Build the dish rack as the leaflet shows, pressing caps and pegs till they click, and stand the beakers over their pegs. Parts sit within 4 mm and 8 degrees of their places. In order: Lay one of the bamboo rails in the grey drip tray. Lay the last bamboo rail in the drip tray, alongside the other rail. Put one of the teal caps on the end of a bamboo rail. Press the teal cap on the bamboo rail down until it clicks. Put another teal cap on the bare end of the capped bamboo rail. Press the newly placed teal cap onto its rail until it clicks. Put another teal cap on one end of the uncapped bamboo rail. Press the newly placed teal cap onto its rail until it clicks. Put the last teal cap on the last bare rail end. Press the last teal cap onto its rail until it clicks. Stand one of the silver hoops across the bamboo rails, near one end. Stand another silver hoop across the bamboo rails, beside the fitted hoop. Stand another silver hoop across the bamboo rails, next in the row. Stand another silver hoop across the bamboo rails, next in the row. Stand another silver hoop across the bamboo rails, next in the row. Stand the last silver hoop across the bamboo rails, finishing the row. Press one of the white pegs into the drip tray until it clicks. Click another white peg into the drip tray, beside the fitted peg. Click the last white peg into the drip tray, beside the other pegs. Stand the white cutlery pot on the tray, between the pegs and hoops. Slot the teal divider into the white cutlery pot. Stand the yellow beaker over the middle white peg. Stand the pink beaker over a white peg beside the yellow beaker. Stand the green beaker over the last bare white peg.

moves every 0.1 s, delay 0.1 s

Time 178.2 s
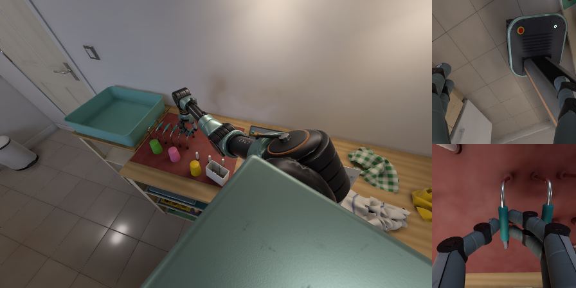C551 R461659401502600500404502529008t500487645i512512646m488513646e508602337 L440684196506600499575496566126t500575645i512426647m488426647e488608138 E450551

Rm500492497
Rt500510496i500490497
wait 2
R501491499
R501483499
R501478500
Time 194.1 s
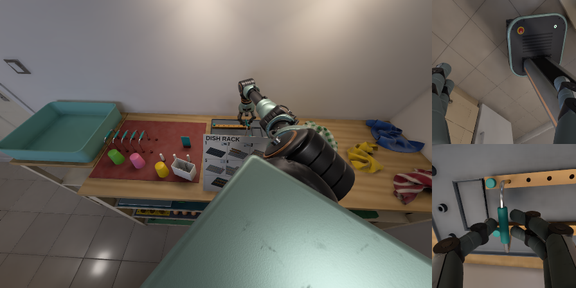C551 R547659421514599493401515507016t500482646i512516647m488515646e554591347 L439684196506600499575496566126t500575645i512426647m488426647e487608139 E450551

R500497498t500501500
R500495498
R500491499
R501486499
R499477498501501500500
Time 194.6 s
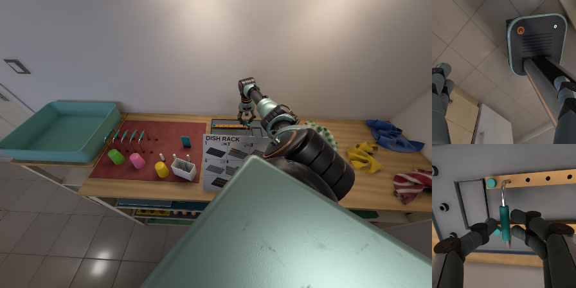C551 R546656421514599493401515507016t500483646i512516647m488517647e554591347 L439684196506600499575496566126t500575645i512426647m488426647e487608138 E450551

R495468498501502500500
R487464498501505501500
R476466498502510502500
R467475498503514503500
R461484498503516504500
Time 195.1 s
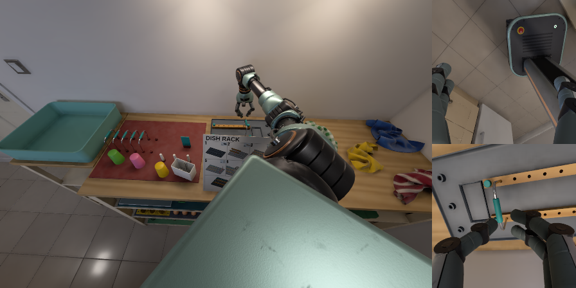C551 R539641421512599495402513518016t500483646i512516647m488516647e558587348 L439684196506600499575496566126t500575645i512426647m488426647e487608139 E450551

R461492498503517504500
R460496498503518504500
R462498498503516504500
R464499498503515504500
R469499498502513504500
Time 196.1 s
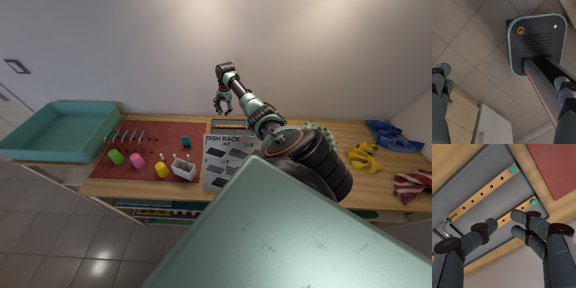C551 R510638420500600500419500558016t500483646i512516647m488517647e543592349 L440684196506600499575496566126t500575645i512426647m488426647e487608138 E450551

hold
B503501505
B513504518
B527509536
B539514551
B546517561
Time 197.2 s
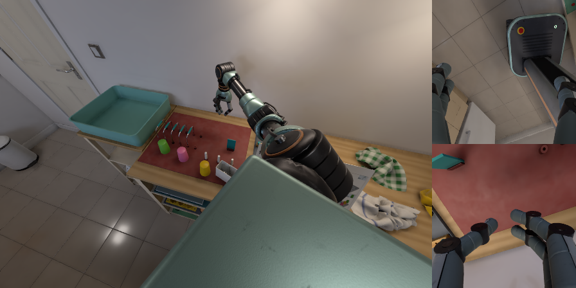C551 R511639419501600499418501558016t500483646i512516647m488516647e547592347 L441684195507600499575495566126t500575645i512426647m488426647e491608137 E450551

hold
hold
hold
hold
hold
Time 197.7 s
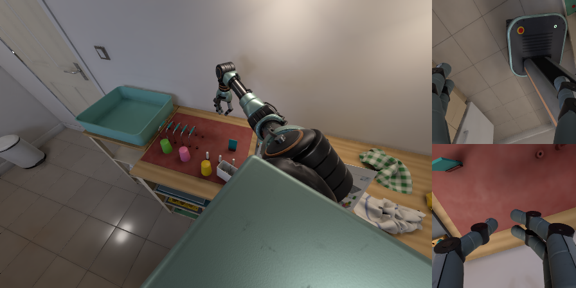C551 R509638420500600500418500558016t500483646i512516647m488516647e542592349 L439684196506600500575496566126t500575645i512426647m488426647e486608139 E450551

hold
hold
hold
hold
R488499495500498500500
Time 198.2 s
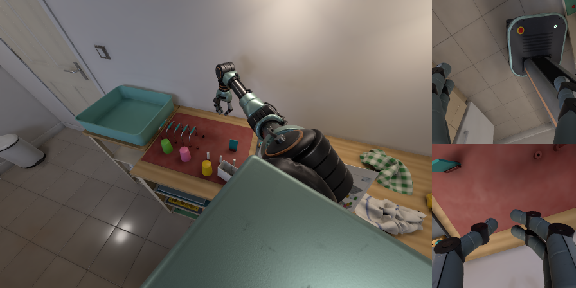C551 R510638420500600500418500558016t500483646i512516647m488516647e543592349 L439684196506600499575496566126t500575645i512426647m488426647e487608139 E450551

R475499491500495500500
R463498487500492500500
R454498483501490501500
R448498480501489501500
R447498480501489501500
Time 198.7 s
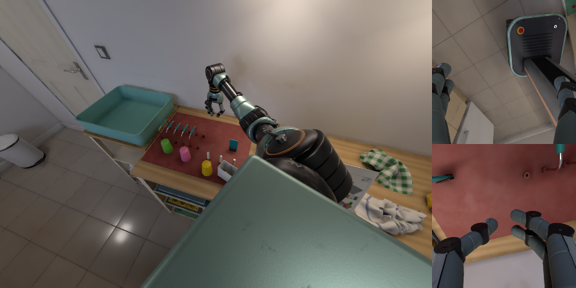C551 R496638416499600500413499549016t500483646i512516647m488516647e534595347 L440684196506600499575496566126t500575645i512426647m488426647e487608138 E450551

R446499481500489501500
R448501481500489501500
R456508484501490501500
R465516487501492501500
R480522492
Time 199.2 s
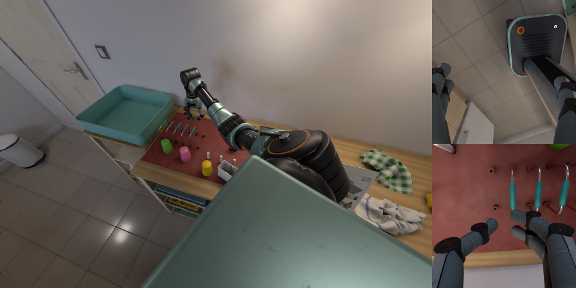C551 R469640407498600501405498530016t500483646i512516647m488516647e515599343 L440684196506600499575496566126t500575645i512426647m488426647e488608139 E450551

R493520496
R500512499500500500500
R501504499
hold
hold
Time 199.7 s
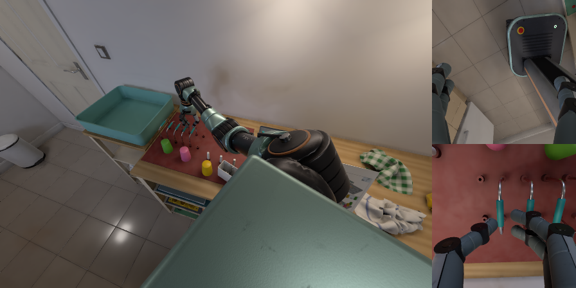C551 R463648405498600501404498527016t500483646i512516647m488516647e511600340 L440684196506600499575496566126t500575645i512426647m488426647e488608138 E450551

R502507500500501501500t500496500i500503500m500503500
R504515501501503502500
R505518500m500502500
R503517500
R501514499
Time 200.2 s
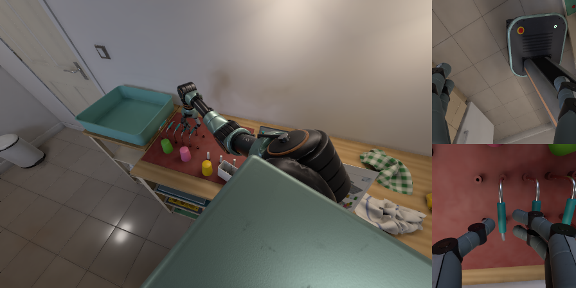C551 R464654405496600501405496530022t500480646i512519647m488519647e512602339 L440684196506600499575496566126t500575645i512426647m488426647e488608138 E450551

R500511499
R500506499
hold
hold
hold
Rt500506500i500495500m500494500
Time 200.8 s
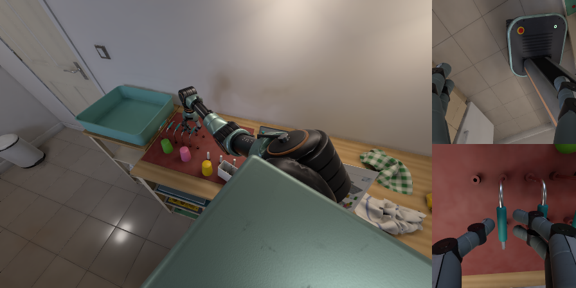C551 R464659405496600502405496529022t500479646i512519647m488519647e512602339 L440684196506600499575496566126t500575645i512426647m488426647e488608138 E450551

hold
Rt500506500i500495500m500494500
Rt500506500i500495500m500494500
Rt500506500i500495500m500494500
Rt500501500i500495500m500499500
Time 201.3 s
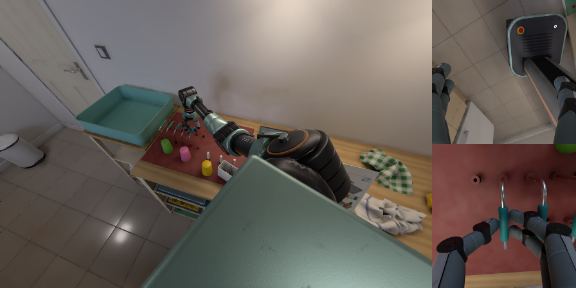C551 R464659405496600502405496529010t500486646i512513647m488513647e512602339 L440684196506600499575496566126t500575645i512426647m488426647e488608138 E450551

Rt500504498i500498499m500497498
Rt500508496i500496498m500494497
Rt500513494i500493496m500491496
Ri500492496m500490496
Ri500492497
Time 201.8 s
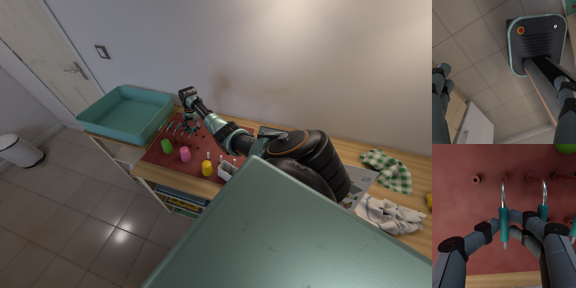C551 R464659405496600501405496530007t500488646i512512646m488512647e512602339 L440684196506600499575496566126t500575645i512426647m488426647e488608138 E450551

hold
hold
R501490499
R501482499
R501477499
R504477500
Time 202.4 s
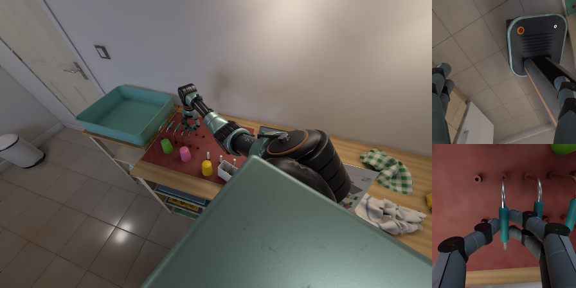C551 R464654405496600502405496529007t500488645i512512646m488512647e513602339 L440684196506600499575496566126t500575645i512426647m488426647e488608138 E450551

R514476506500499500500
R526477512500498499500
R538485517499496499500
R547492520499495499500
R552497520500494499500
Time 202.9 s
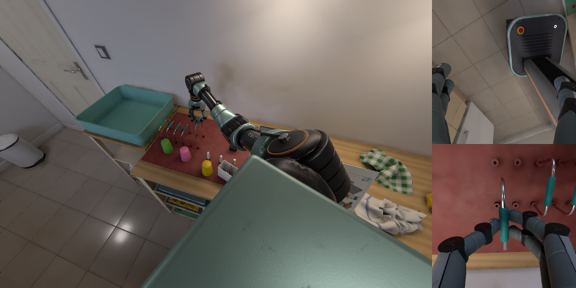C551 R477645411497600501403497525007t500488645i512512646m488512647e519599344 L440684196506600499575496566126t500575645i512426647m488426647e488608138 E450551

R552499517500494500500
R552499514500495500500
R555498512500495499500
R555498509500494499500
R555498507500494499500
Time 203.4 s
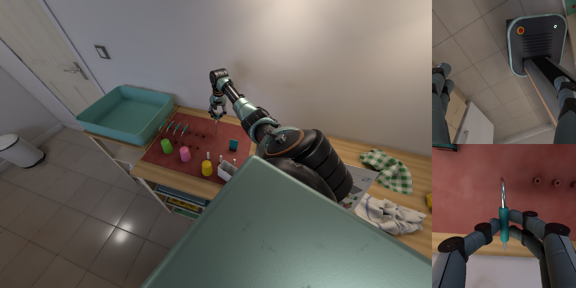C551 R505644420498600500401498515007t500488645i512512646m488512647e537595348 L440684196506600499575496566126t500575645i512426647m488426647e487608138 E450551

R553499504500494499500
R554499502500495498500
R552498500500495499500
R549497498500495499500
R537498497501496499500
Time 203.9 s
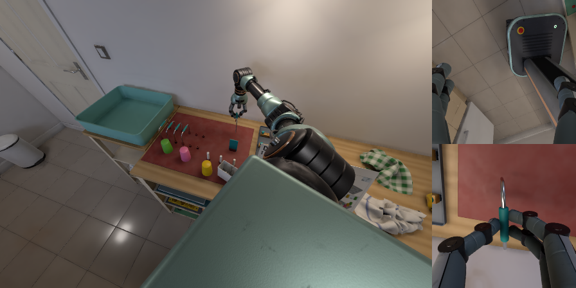C551 R533645422500600500400500505007t500488645i512512646m488512647e558588347 L439684196506600499575496566126t500575645i512426647m488426647e487608138 E450551

R526498497
R513498497500499500500
hold
hold
hold
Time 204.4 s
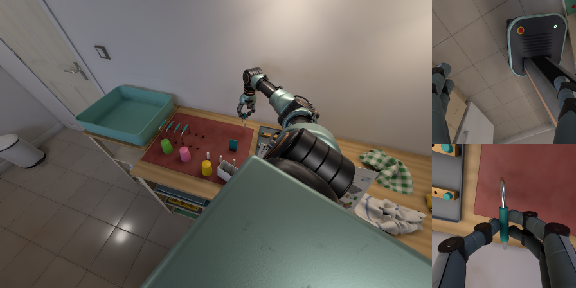C551 R542644421500600500400500502007t500488645i512512646m488512647e567583346 L439684196506600499575496566126t500575645i512426647m488426647e487608138 E450551

hold
hold
B497499495
B490497482
B479495465
B470494450
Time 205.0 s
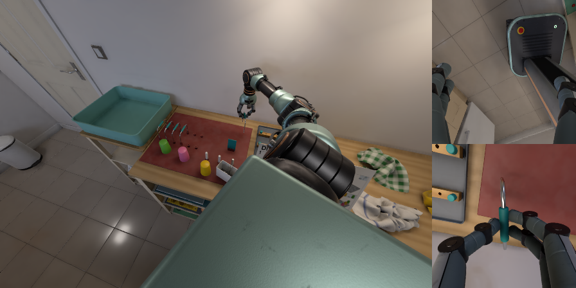C551 R543645421501600500400501502007t500488645i512512646m488512647e569583345 L440684196507600499575495566126t500575645i512426647m488426647e489608138 E450551

B464493441
R504497497 B462492438
B467493445
B475495457
B487498476
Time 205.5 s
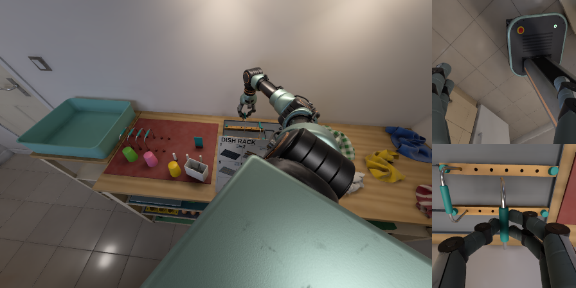C551 R542644421500600500400500502007t500488645i512512646m488512647e565583346 L439684196506600500575496566126t500575645i512426647m488426647e485608139 E450551

hold
hold
hold
hold
hold
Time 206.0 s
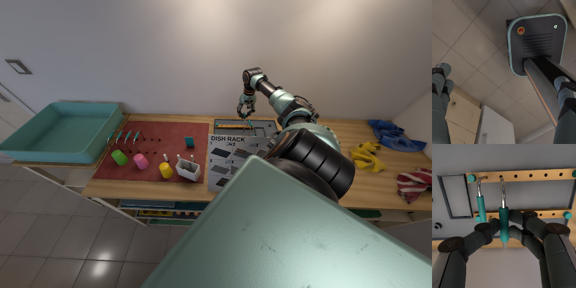C551 R542644421501600500400500502007t500488645i512512646m488512647e569583345 L440684196507600499575496566126t500575645i512426647m488426647e488608138 E450551

hold
hold
hold
Rt500511496i500491497
hold
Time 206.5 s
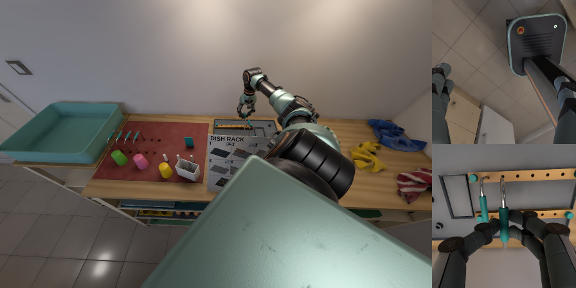C551 R542644421500600500400500502007t500488645i512512646m488512647e567583346 L439684196506600499575496566126t500575645i512426647m488426647e487608139 E450551

hold
R502503498
R502508498
R501513498
R500514499
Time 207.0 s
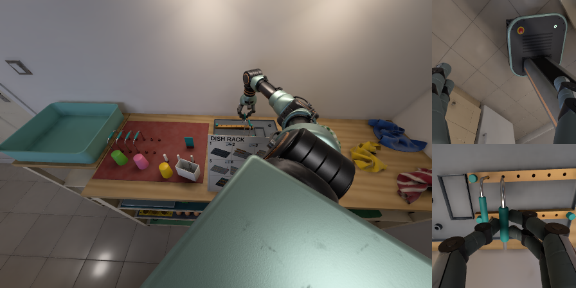C551 R543646421500600500400500502007t500488646i512512647m488512647e567584345 L439684196506600499575496566126t500575645i512426647m488426647e487608138 E450551

R500508499
hold
hold
hold
R500501498500500501500
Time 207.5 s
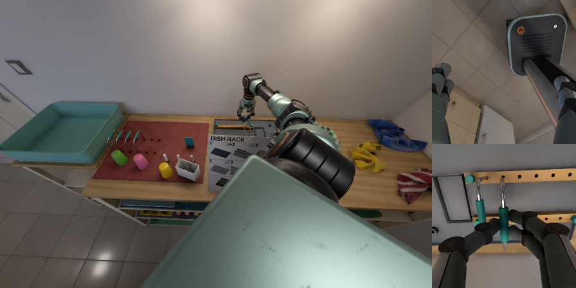C551 R543650421500600500400500502007t500488646i512512647m488512647e566586345 L439684196506600499575496566126t500575645i512426647m488426647e487608138 E450551

R501505498499500502500
R501506498499500502500
R500505499
R500505499
R500505498
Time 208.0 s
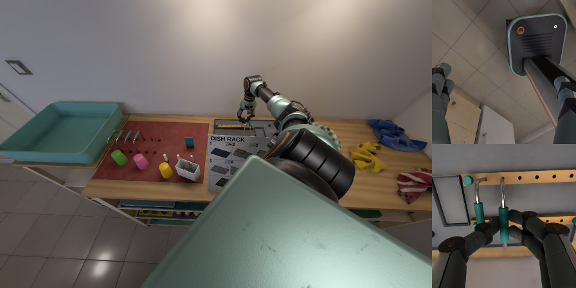C551 R543654421498600499400498502007t500488646i512512647m488512647e565587345 L439684196506600499575496566126t500575645i512426647m488426647e487608138 E450551

R500503498
hold
hold
hold
R500501499
R501504499
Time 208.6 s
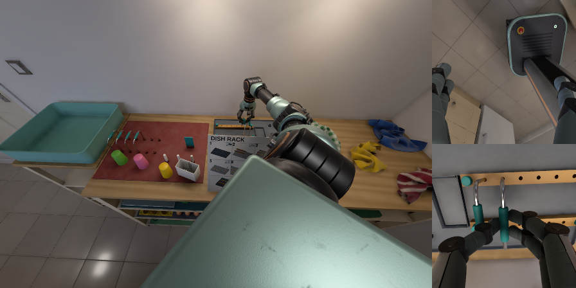C551 R543655421498600499400498502007t500488646i512512647m488512647e564588345 L439684196506600499575496566126t500575645i512426647m488426647e487608138 E450551

R501507499
R501507499
R500503498
R500501498
hold
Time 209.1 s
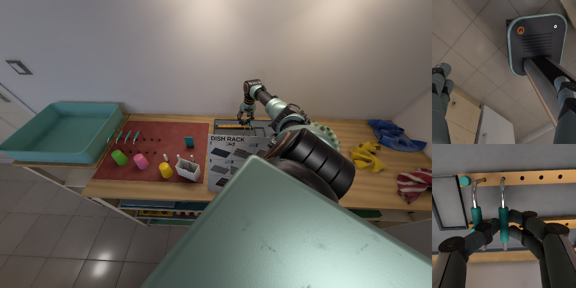C551 R543658421498600500400498502007t500488646i512512647m488511647e563589345 L439684196506600499575496566126t500575645i512426647m488426647e487608139 E450551

hold
Rt500505498i500495498m500495499
Rt500499500i500499500m500499500
Rt500498500i500502500m500502500
Rt500497500i500503500m500503500
R499500499t500497500i500505500m500504500
Rt500497500i500503500
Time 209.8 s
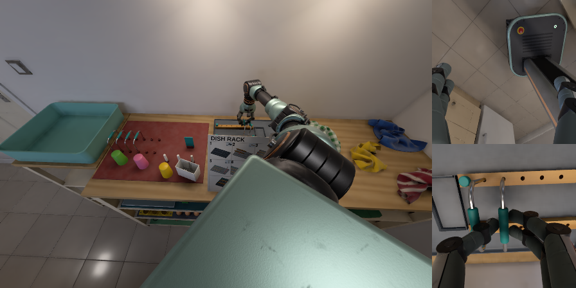C551 R543659421498600499400498502010t500485646i512513647m488513647e563589345 L439684196506600499575496566126t500575645i512426647m488426647e487608138 E450551

hold
R500498498
hold
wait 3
R500496499t500501500i500499500
R500493499
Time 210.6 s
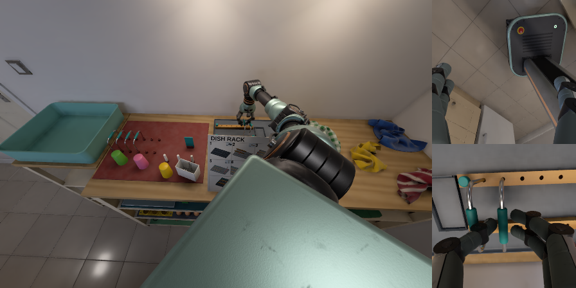C551 R543659421498600499400498502016t500483646i512516647m488516647e563589345 L439684196506600499575496566126t500575645i512426647m488426647e487608138 E450551

R500490498
R500487498
R500480499
R499474499
R500475498
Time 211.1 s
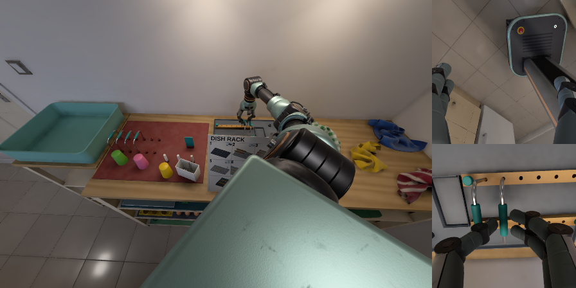C551 R543654421498600499400498502015t500484646i512515647m488516647e565587345 L439684196506600499575496566126t500575645i512426647m488426647e487608138 E450551

R500481498
R500489499
hold
hold
hold
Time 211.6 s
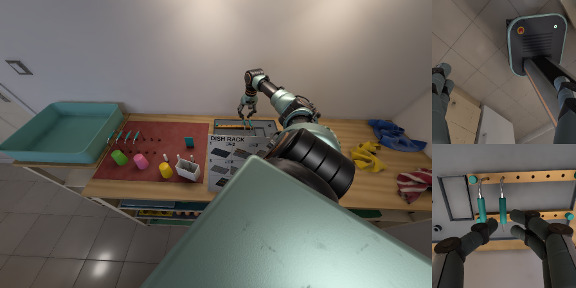C551 R543645421498600499400498502015t500484646i512515647m488516647e568583345 L439684196506600499575496566126t500575645i512426647m488426647e487608139 E450551

B502501504
B508503516
B517506532
B525509548
B531512559
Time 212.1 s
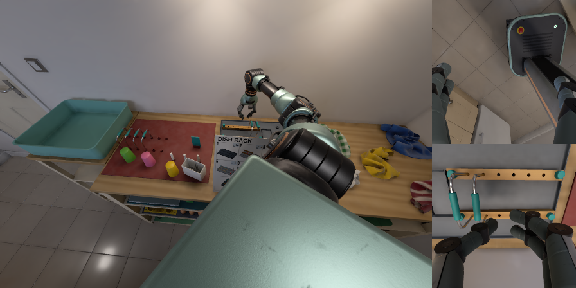C551 R542645421497600500400497502015t500484646i512515647m488516647e569583345 L438684197506600500575496566126t500575645i512426647m488426647e485608139 E450551

B535514567
B536514569
B534513566
B530512559
B524509547
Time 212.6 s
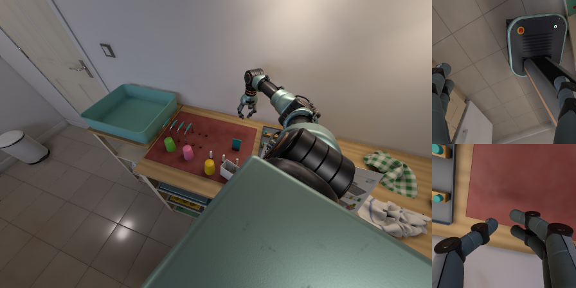C551 R544646421499600499400499502015t500484646i512515647m488516647e573583343 L440684196507600499575496566126t500575645i512426647m488426647e488608137 E450551

B517506534
B508503516
hold
hold
hold
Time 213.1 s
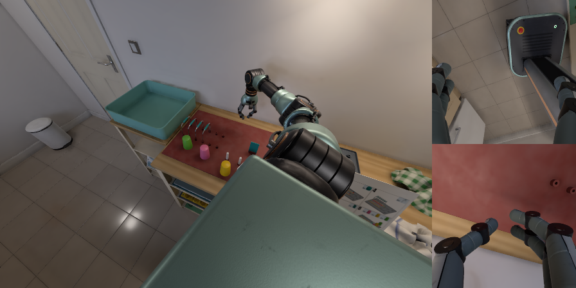C551 R544645421498600499400498502015t500484646i512515647m488516647e569582345 L440684196506600499575496566126t500575645i512426647m488426647e488608138 E450551

hold
hold
hold
hold
hold
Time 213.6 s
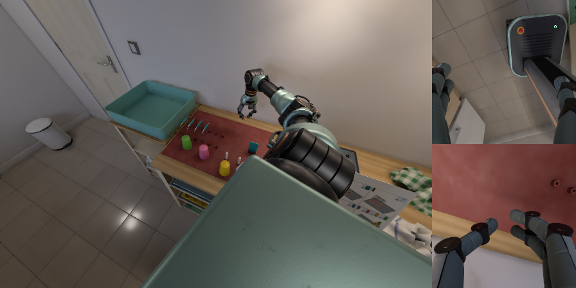C551 R543645421498600499400498502015t500484646i512515647m488516647e568583345 L440684196506600499575496566126t500575645i512426647m488426647e487608138 E450551

R496492498500501500500
R488486497500502500500
R474487495501505500500
R462494493500507500500
R453498492500509500500
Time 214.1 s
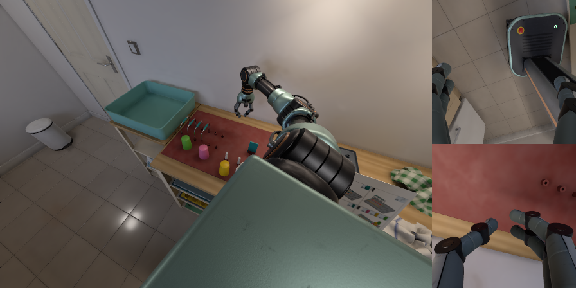C551 R536642420498600500400498507015t500484646i512515647m488516647e567583346 L439684196506600499575496566126t500575645i512426647m488426647e487608138 E450551

R450499492500510500500
R449499492500510500500
R449498492501510500500
R450498492501509500500
R449499491500509501500
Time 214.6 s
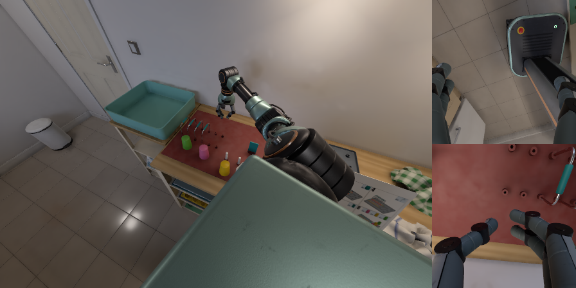C551 R510642416498600500403498525015t500484646i512515647m488516647e550593347 L439684196506600499575496566126t500575645i512426647m488426647e487608138 E450551

R451499491500510501500
R453499492501510500500
R460503493501507500500
R470508494500505500500
R485512496500503500500
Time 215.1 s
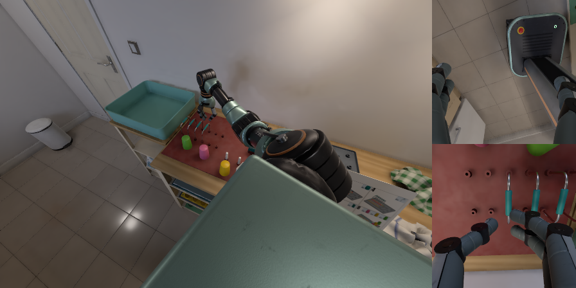C551 R486643413498600501408498539015t500484646i512515647m488516647e529598346 L440684196506600499575496566126t500575645i512426647m488426647e488608139 E450551

R495514498
R500510499
hold
hold
hold
R502506499501500501500t500496500i500504500m500503500
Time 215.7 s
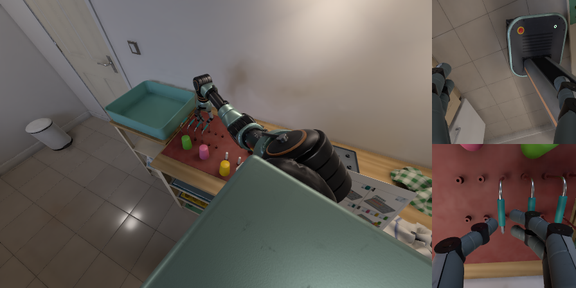C551 R483648412498600501409498541015t500484646i512515647m488516647e525599344 L440684196506600499575496566126t500575645i512426647m488426647e487608138 E450551

R503515500501500502500
R503519500
R502518499
R500514499
R500510499
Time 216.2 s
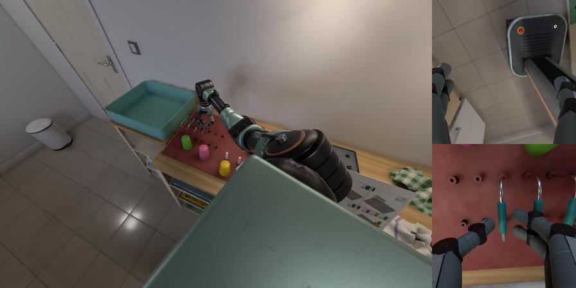C551 R484655413496600501409496541022t500480646i512519647m488519647e526601343 L440684196506600499575496566126t500575645i512426647m488426647e487608138 E450551

R500505499
hold
hold
hold
Rt500507500i500495500m500494500
hold
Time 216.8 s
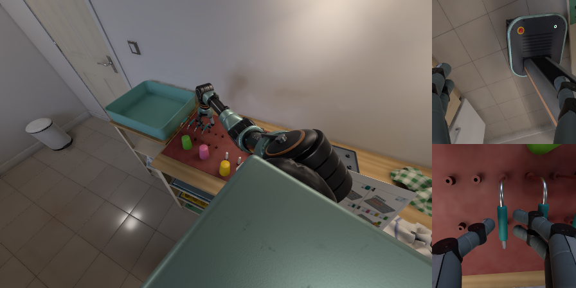C551 R484659413496600502409496541022t500480646i512519647m488519647e525602343 L440684196506600499575496566126t500575645i512426647m488426647e487608138 E450551

Ri500495500m500494499
Rt500507499i500495500m500493499
Rt500506500i500495500m500494500
Rt500501500i500495500m500499500
Rt500504498i500498499m500497499
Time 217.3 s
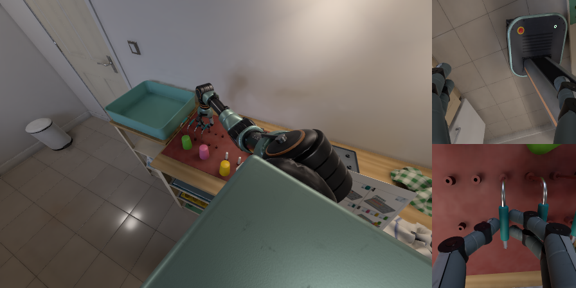C551 R484659413496600502409496541009t500487646i512514647m488513647e525602343 L440684196506600499575496566126t500575645i512426647m488426647e487608138 E450551

Rt500508496i500495498m500494497
Rt500513494i500493496m500491496
Ri500492496
Ri500491496m500491496
Rt500512495
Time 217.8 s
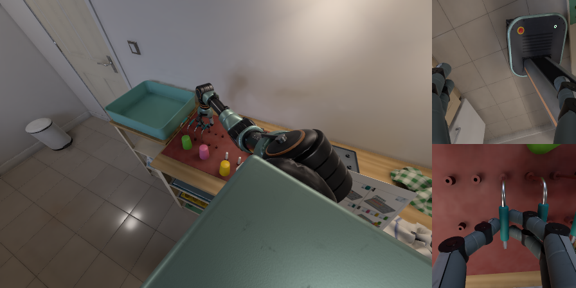C551 R484659413496600502409496541007t500488646i512512646m488512647e525602343 L440684196506600499575496566126t500575645i512426647m488426647e487608138 E450551

Ri500492497
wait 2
R500490499
R500482499
R501477499
R505476499
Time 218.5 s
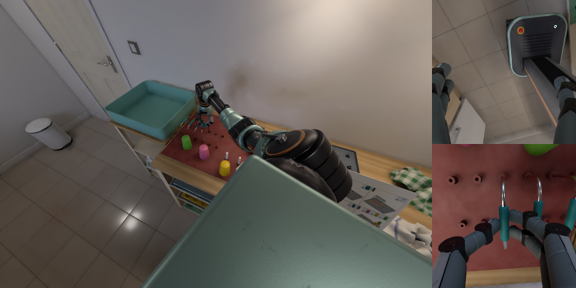C551 R484654413496600502409496541007t500488646i512512646m488512647e526601343 L440684196506600499575496566126t500575645i512426647m488426647e487608138 E450551

R516474501500497500500
R529478503500494500500
R543485505500491499500
R552494506500490499500
R556498506500489499500
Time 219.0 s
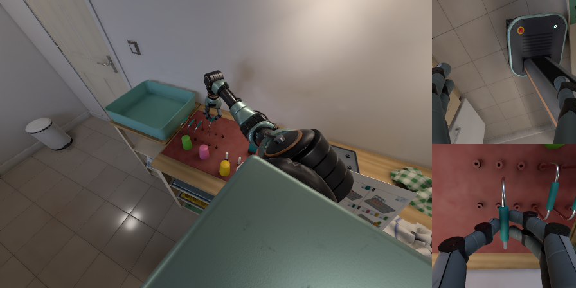C551 R498644415497600502405497532007t500488646i512512646m488512647e537598346 L440684196506600499575496566126t500575645i512426647m488426647e488608138 E450551

R555498506499489499500
R555498506499488499500
R555499507500489499500
R553499506500489499500
R549498505500490500500
